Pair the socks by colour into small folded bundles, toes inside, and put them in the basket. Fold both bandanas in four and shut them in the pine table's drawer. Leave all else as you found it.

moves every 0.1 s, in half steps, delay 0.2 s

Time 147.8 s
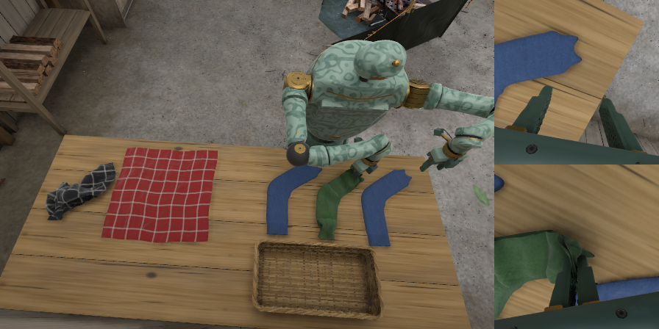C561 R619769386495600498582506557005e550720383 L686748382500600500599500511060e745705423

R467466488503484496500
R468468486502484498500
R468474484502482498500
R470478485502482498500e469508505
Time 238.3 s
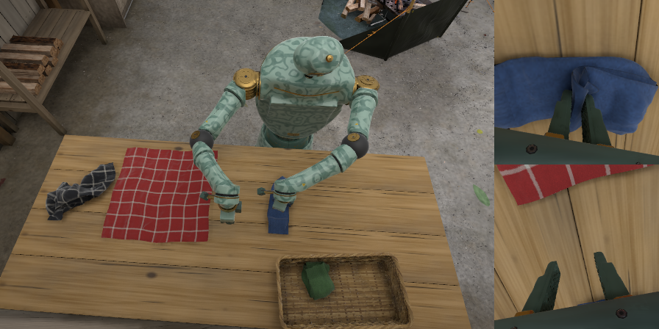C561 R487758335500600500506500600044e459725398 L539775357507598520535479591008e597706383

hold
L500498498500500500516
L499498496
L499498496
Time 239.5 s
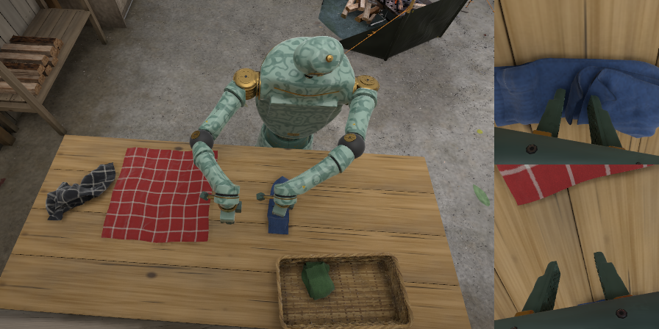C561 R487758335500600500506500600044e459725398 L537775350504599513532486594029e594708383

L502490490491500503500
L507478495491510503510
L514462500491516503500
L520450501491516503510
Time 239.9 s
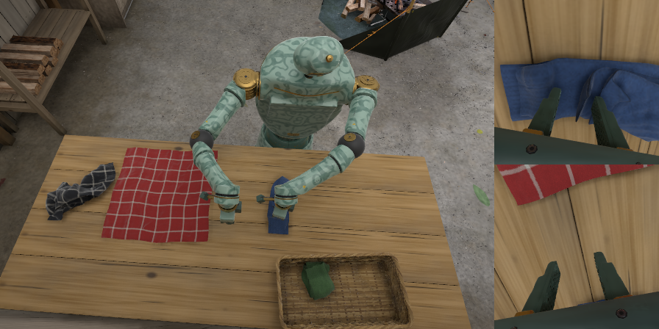C561 R487758335500600500506500600044e459725398 L537774346502600508531492595050e594707383

L522446502493514503500
L526450504493516503505
R502498500 L530462505494520501500
R504498501 L533472508498524500505
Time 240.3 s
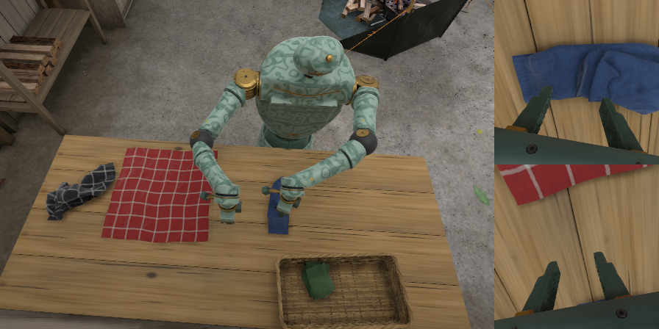C561 R487758335500600500506500600044e459725398 L541764346500600502542498591065e601700382

R508498501 L539478511500526500500
R512498502 L545480512500526500505
R516498501 L552480515500528500500
R520500501 L556482518500528498505
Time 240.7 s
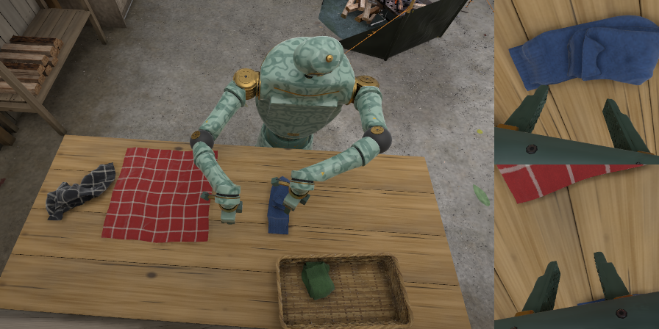C561 R488758335500600500506500600044e460725398 L548759347499600499557501582075e611695381

R524500500 L559484520500526498500
R526500500 L561484521502526498505
R528500501 L565486523502528500500
R531500499 L565488523500528500505
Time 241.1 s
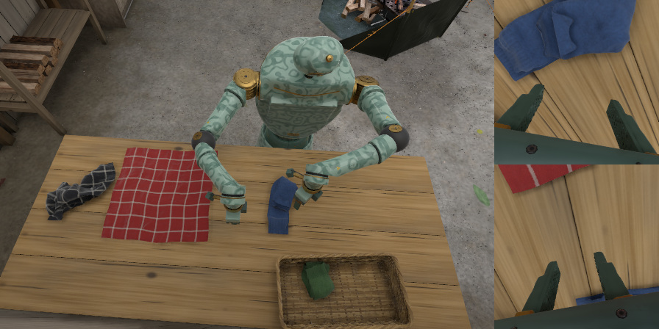C561 R493758335500600500506500600044e462725396 L562755352500600500574500567085e628692382

R535500500 L563488523500528500500
R536500500 L561488523500526498505
R536500500 L557492522500526498500
R536500500e522508490 L551494521502526498505
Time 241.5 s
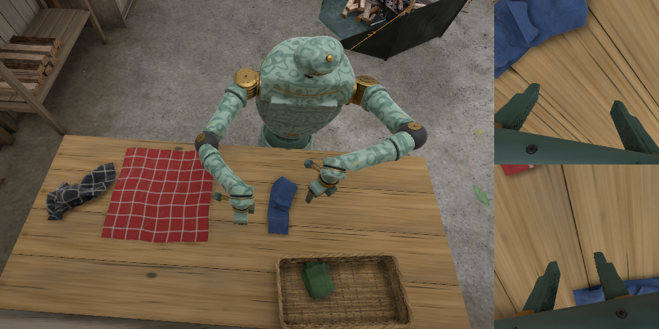C561 R499758335500600500506500600044e465725395 L573753356499600499585501553095e639692384

R536502500 L545494520502528498500
R539502498 L539496519500528500500
R541502499 L533498518500524500500
R543506499 L528498515500520498505
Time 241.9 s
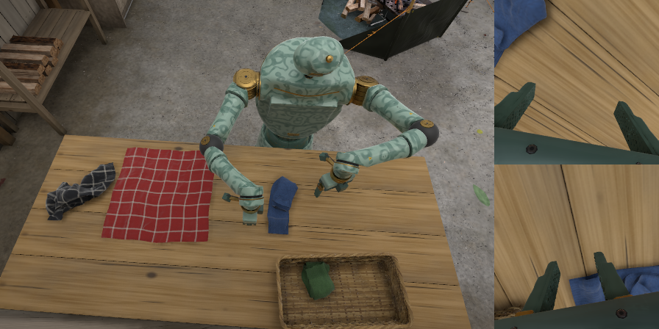C561 R508759334500600500506500600044e470726392 L585751360499600500594501533100e652693388

R547512498 L524498514500518498500
R551516499 L522500512500518500500
R559518500 L520500514500518500500
R561522498 L518498511500518500505
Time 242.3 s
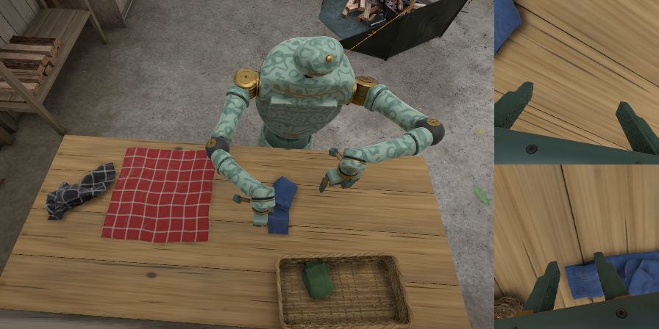C561 R516761334500600501506499600044e475726390 L590751363500600500598500521105e656694389

R563524499 L516498511500518500500
R565526497 L514500511500518500500
R551520499 L509500510500512498500
R522508500498500500500
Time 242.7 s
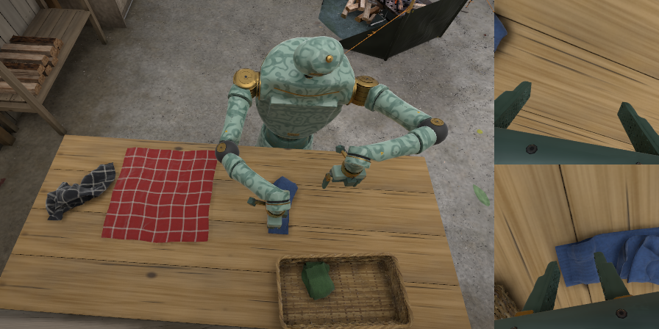C561 R529766333500600501506499600044e484728388 L593751365499600499600501507110e661696391

hold
L500498502500500500500
R500498502500500500497
R502508500
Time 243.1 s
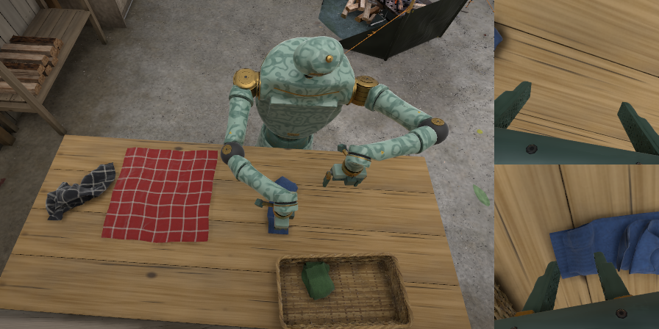C561 R534768333500600500506500600044e489729387 L594751365500600500600500504110e662696392

R500524498502502500500
R500532498504502501500
R500530498506502501500
R502526500
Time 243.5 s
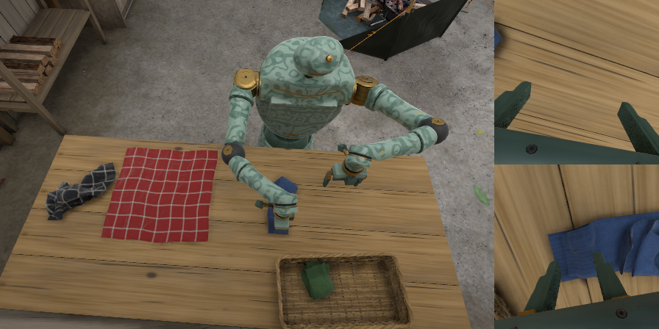C561 R534772332500600502507498600041e490731387 L594751365500600500600500504110e662696392

R502522500502500498500
R500518500
R498516500
R498514500502500500500
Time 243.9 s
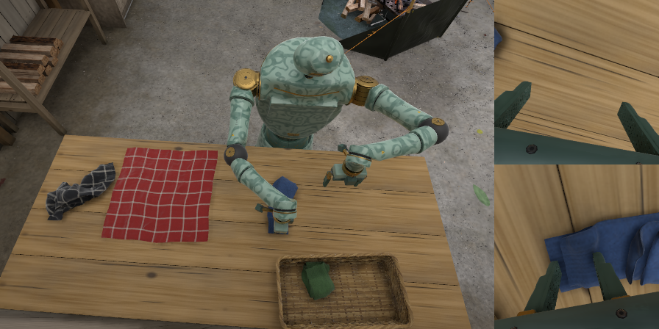C561 R534777332501600504507496600041e492734388 L594751365500600500600500504110e662696392

R500510502
R502506502
hold
hold
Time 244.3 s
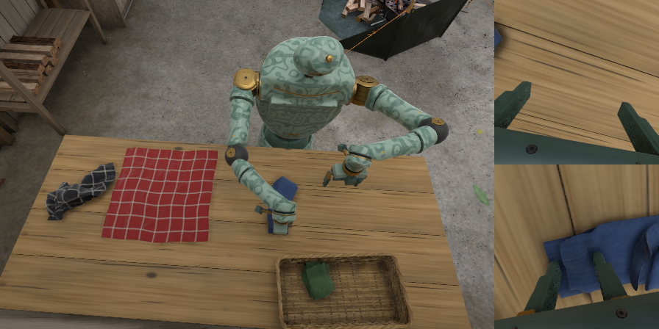C561 R534779332500600505507495600041e493734388 L594751366500600500600500504110e662696392

R501506504502500500494
R501506508504500501490
R500504510
R500506510504500499495
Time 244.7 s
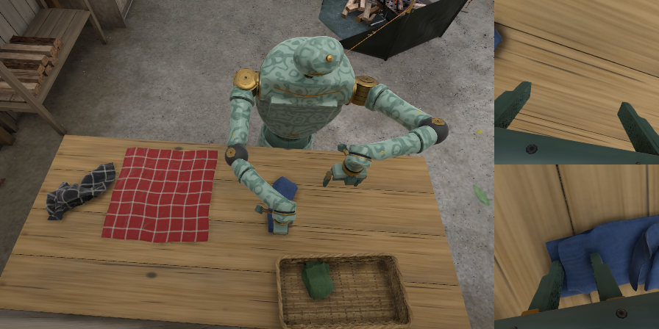C561 R534779332500600505507495600031e493735388 L594751366500600500600500504110e662696392

R500506510
R498506510504500501496
R498506510504500501500
R498506510504500501495
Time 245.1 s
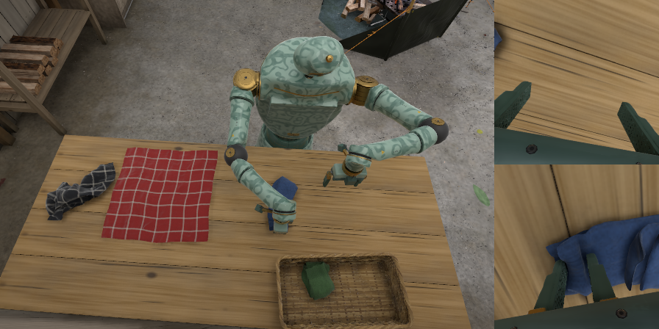C561 R535779334501600507507493600023e492735388 L594751366500600500600500504110e662696392

R500506510
R501506508504500501495
R501506508
R499506508504500499496
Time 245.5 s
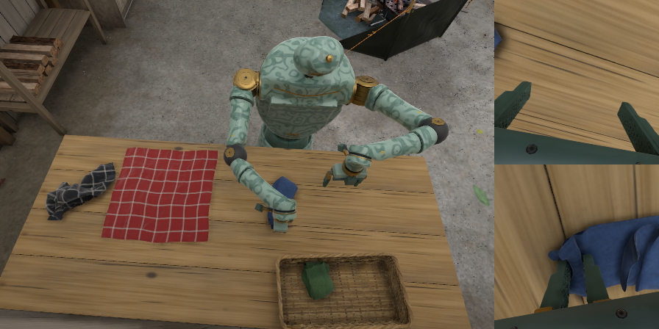C561 R535779335500600508507492599014e491735388 L594751366500600500600500504110e662696392

R499506508504500499500
R499506506504500501497
R499506506504500501500
hold
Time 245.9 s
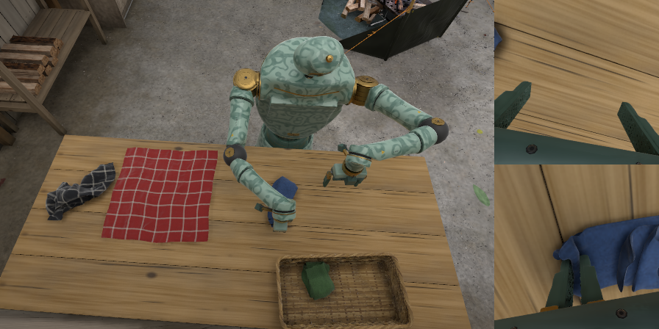C561 R535779336501599510507490599007e491734388 L594751366500600500600500504110e662696392

hold
R499506504502500500500
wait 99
R499504504
R499502504498502500500e497510504
R501498504494502501500
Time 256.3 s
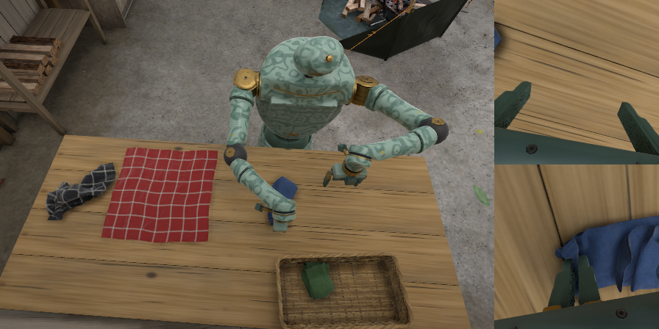C561 R535779336501599511507489599007e491734388 L594751366500600500600500504110e662696392

R501490506492502501500
R501482506492500501500
R501474508492500501500
R500468510492502501500
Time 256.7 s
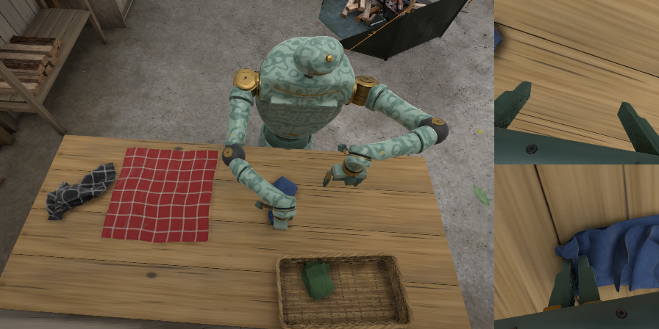C561 R535777337501600507508493599006e490735388 L594751365500600500600500504110e662696392

R500464510492502501500
R500466510494502501500
R503476509496500501500
hold
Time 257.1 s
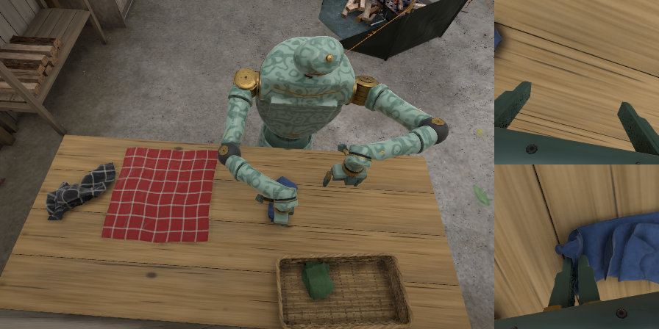C561 R535771339500600501509499600006e486733389 L594751365500600500600500504110e662696392

hold
hold
hold
R501488508496502499500
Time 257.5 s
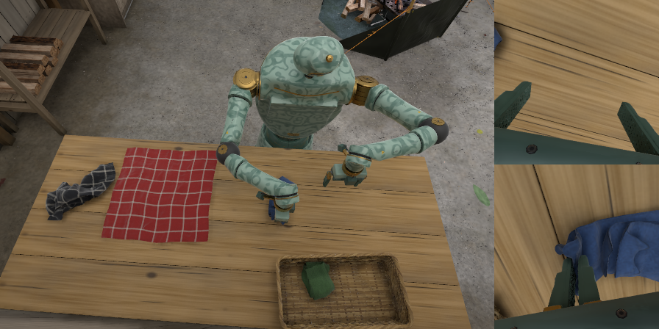C561 R535769339500600500509500600006e485731388 L594751365500600500600500504110e662696392

R500476512492502499500
R501470516490504500500
R501472516490504500500
R503474517492504501500
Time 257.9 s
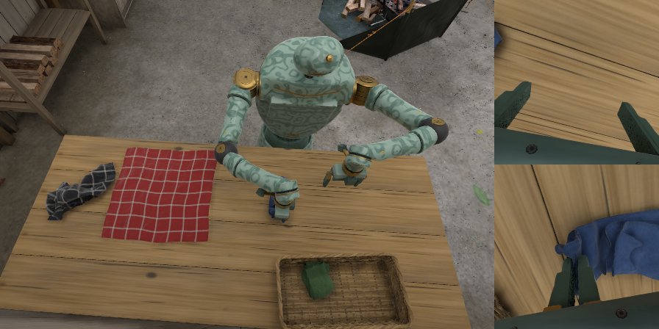C561 R535766341500600496510504599006e483730389 L594751365500600500600500504110e662696392

R503478519492504501500
R505482519490504500500
R505488521490504500500
R505490521492504501500
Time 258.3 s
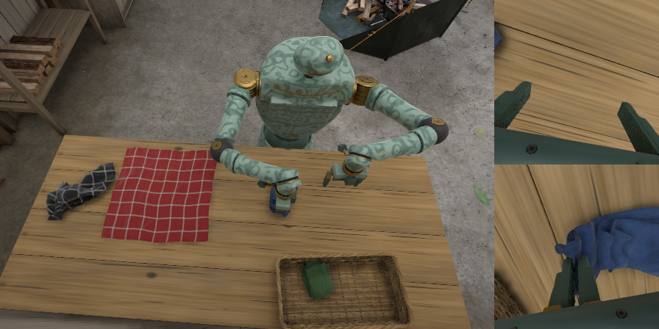C561 R536761345499599489513511599006e479727389 L594751365500600500600500504110e662696392

R504492523489504502500
R506494523489506504500
R506494525489506504500e496498501
R506494525489506504500e496496499
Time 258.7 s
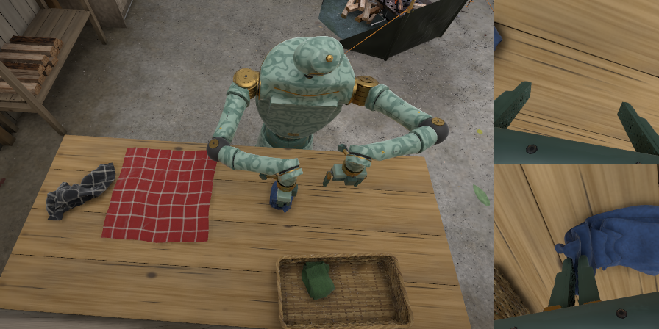C561 R537759350497598480517520597006e476725390 L594751365500600500600500504110e662696392

R506496525489506504500
R508496526489506504500
R508498526489506502500
R508500524490506500500
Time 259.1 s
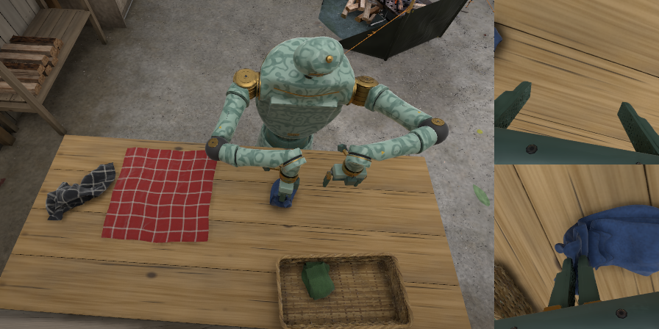C561 R538759354493596474520527594006e475724390 L594751365500600500600500504110e662696392

R506504523492506501500
R506508521494506501500
R508514524494506501500
R508516522494506501500
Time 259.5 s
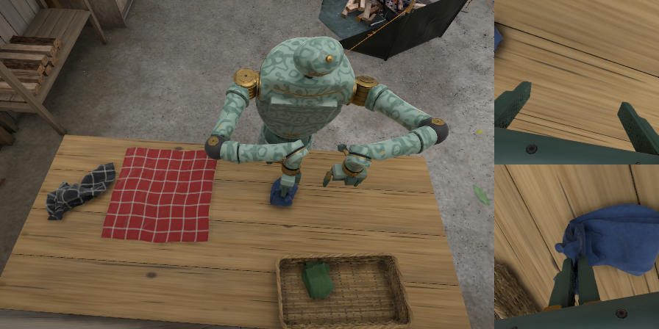C561 R539759359491594467523534591006e475722390 L594751365500600500600500504110e662696392

R508518522493506503500
R507518519493504503500
R507518519494504501500
R505518519496504499500
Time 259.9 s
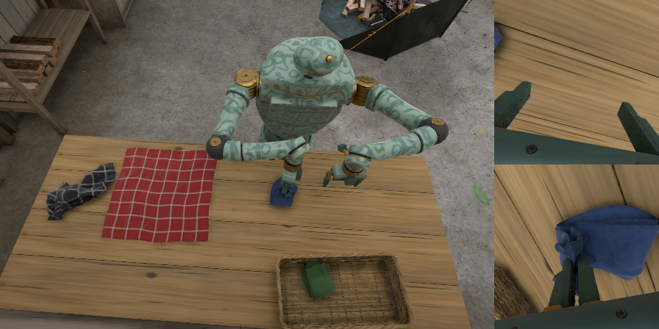C561 R541763363488592463527538588006e476722389 L594751365500600500600500504110e662696392

R505518519500504498500
R507518519502504498500
R507518519504504499500e508512499
R505518517
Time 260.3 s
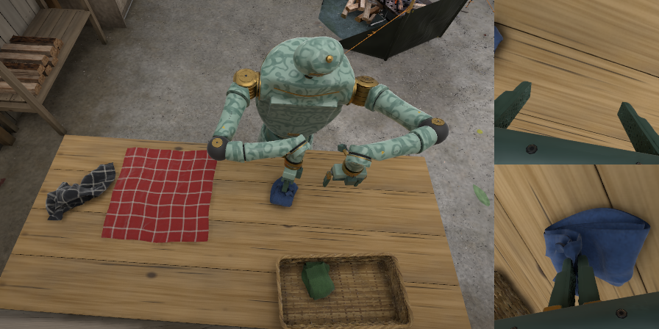C561 R542767367488592462530540587006e477723389 L594751365500600500600500504110e662696392

R506516515502502498500
R502512511502502500500
R501504504
hold
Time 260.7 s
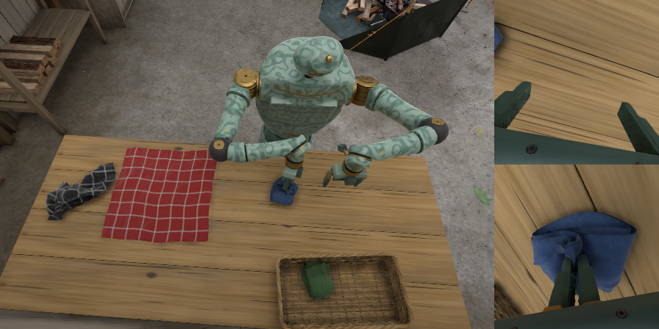C561 R543771370487593464532538587006e478725389 L594751365500600500600500504110e662696392

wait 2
R503504507
R504508513
R504508513
R504506511500500500503
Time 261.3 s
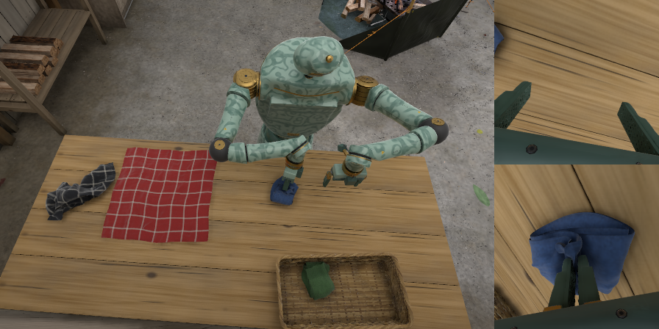C561 R544772371487593465532538587006e479725389 L594751365500600500600500504110e662696392

R503504509502500498500
R501500506502500498508
R501496504502500498500
R501494504502500498508
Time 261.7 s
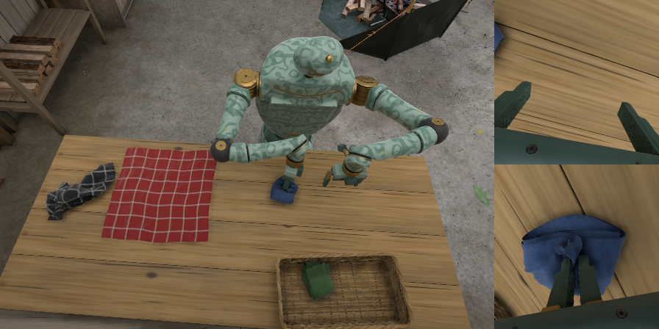C561 R544773373487593465532537587008e479726389 L594751365500600500600500504110e662696392

hold
R501496504504500499500
R503496509506500499500
R504498513506500499500
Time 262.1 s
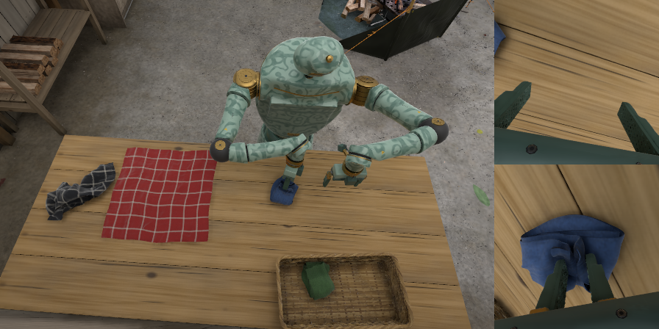C561 R545773374488594467532535588024e479725389 L594751365500600500600500504110e662696392

R507498519507500497500
R508498524507500497500
R509498528507500497500
R509498530507500497500e506500499
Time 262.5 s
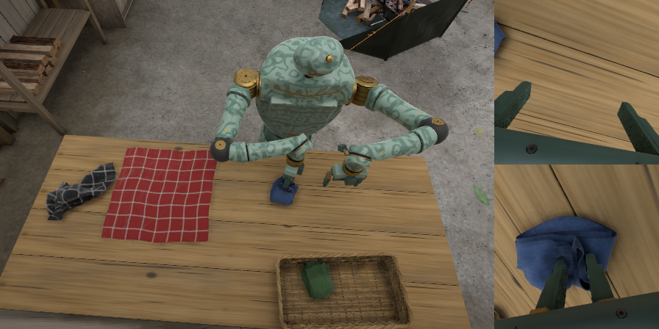C561 R545772376489595471533531589024e479725389 L594751365500600500600500504110e662696392

R509498528509500497500e506502499
R508498524509500497500e506500499
R507496517507500497500e504498499
R506494515507502497508e500498500
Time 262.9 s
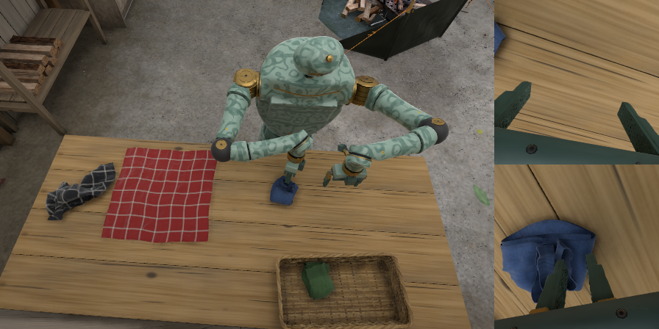C561 R547772382491597476533526591024e480724388 L594751365500600500600500504110e662696392

R500488510511504496500
R495480505513508494505
R489470502513510494500
R487460502513510494506
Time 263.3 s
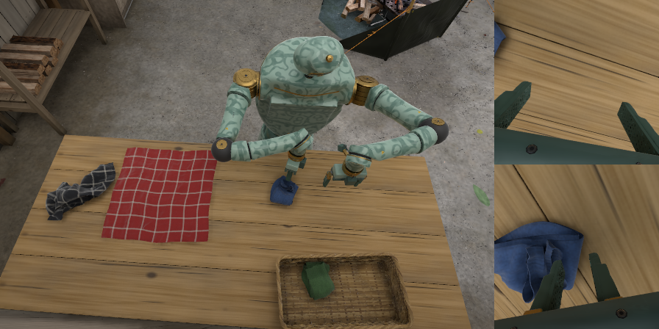C561 R548770385494598483536518592038e479723389 L594751366500600500600500504110e662696392

R483454503513508494500
R480454501513508494506
R476458500513510494500
R474466500511510496500
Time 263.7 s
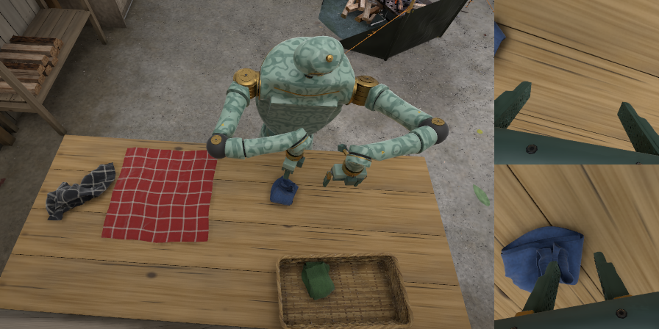C561 R546763385497600492542509590044e476718389 L594751365500600500600500504110e662696392

R470474497507510497500e472490511
R466480494504512499500
R459484491502512500500
R451486488500512500500
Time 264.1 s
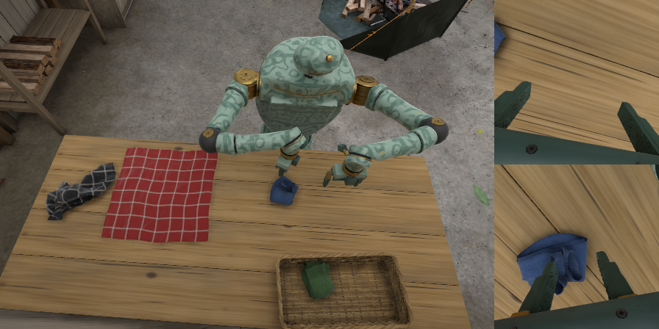C561 R539755384500600500549500587050e468713392 L594751366500600500600500504110e662696392

R446486485500512500500
R438486481500512502500
R431488478500512502500
R427490475500512500500e451506536
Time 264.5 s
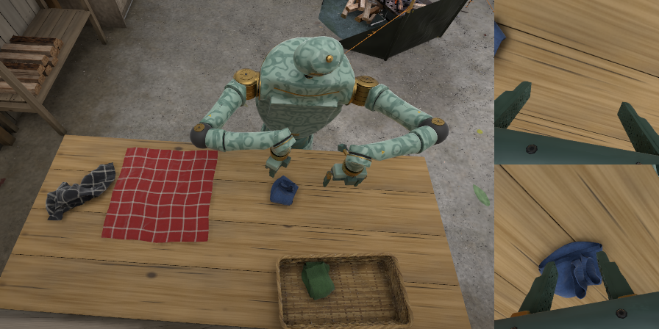C561 R531753382501600500556500583050e461712396 L594751366500600500600500504110e662696392

R422492472500512500500e451510538
R418494472500512502500e453506541
R414494471500512502500e454508541 L500500500
R415494473500512502500e461506540
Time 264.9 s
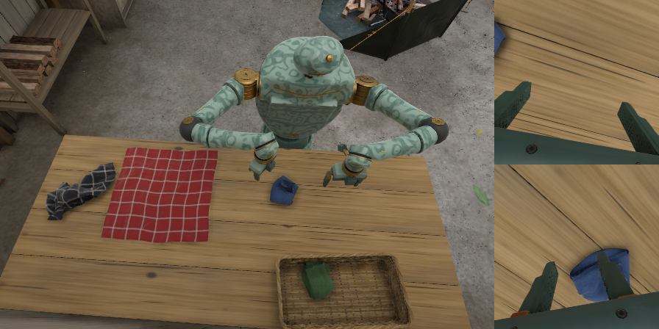C561 R513751376500600500564500577050e448712406 L594751366500600500600500504110e662696392

R444498482
R479498494
hold
R502500500
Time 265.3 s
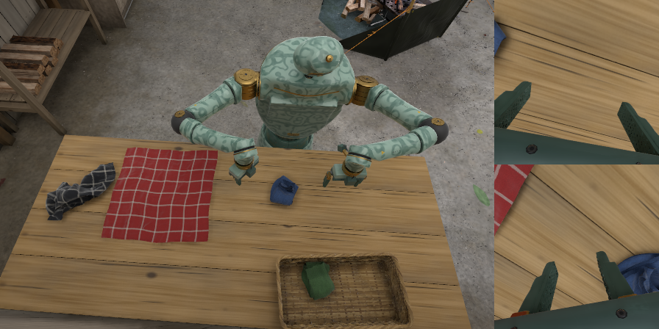C561 R499750371500600500568500573050e442713412 L594751365500600500600500504110e662696392

L496498501500502500500
L471502503498506502500
L444508505494510501500
L430512504492512501500
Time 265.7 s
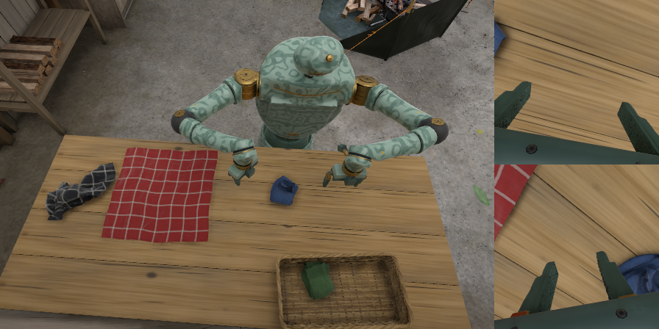C561 R499750371500600500568500573050e443713411 L594751365500600500600500503110e662696392

L428510504492512501500
L430510504491514503500
L430510504491514503500
L428512504491514503500
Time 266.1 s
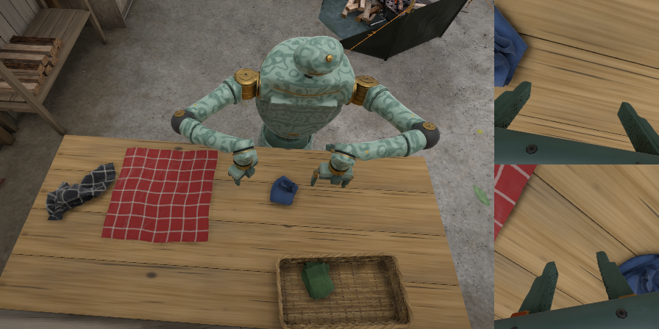C561 R499750371499600500568500573050e443713411 L581754366500600495600500495110e651696386

L428510504491512503500
L430510504491512503500
L430510504492512501500
L430512504492514501500e437516487
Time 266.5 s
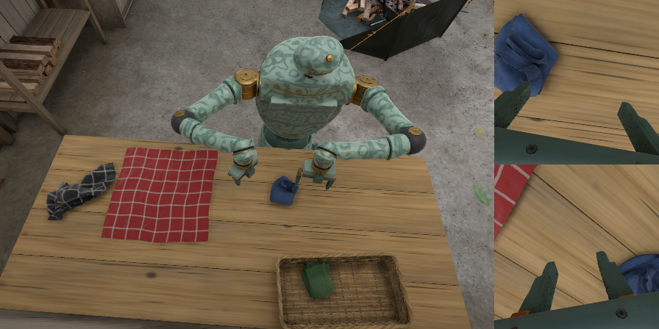C561 R499750371499600500568500573050e443713411 L566756367497599490599501485110e639697382

L430510504489514502500
L430510504489512502500
L434508505491512503500
L459506505
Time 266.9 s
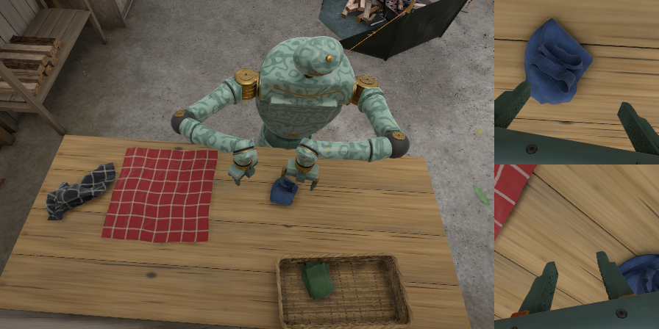C561 R499750371499600500568500573050e443713411 L549759367495598483597500475110e622700379

L486502502
hold
hold
L498510500493500503500
